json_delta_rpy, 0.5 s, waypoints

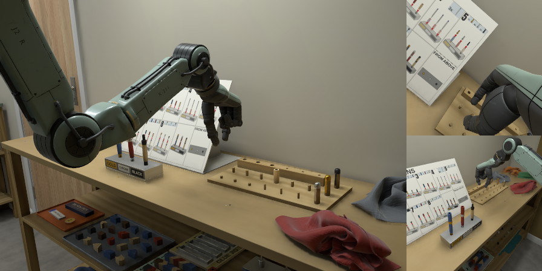R 619 223 131, 4 2 -100, 89 45 5, 13, tips 19 33 148, 20 79 150, 8 53 89, -13 49 80. Camera 134 -702 414, 41 88 -26, 90 -43 -4

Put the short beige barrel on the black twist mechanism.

{"arm": {"position": {"x": 110.6, "y": -116.4, "z": -42.6}, "rotation": {"roll": 0.1, "pitch": -0.7, "yaw": 0.2}, "thumb": {"thumb_x": 0.3, "thumb_y": -0.5, "thumb_z": 0.0}, "index": {"index_x": -0.2, "index_y": 1.1, "index_z": 0.6}, "middle": {"middle_x": 0.0, "middle_y": -0.1, "middle_z": 0.0}, "ring": {"ring_x": 0.0, "ring_y": 0.1, "ring_z": -0.6}}}
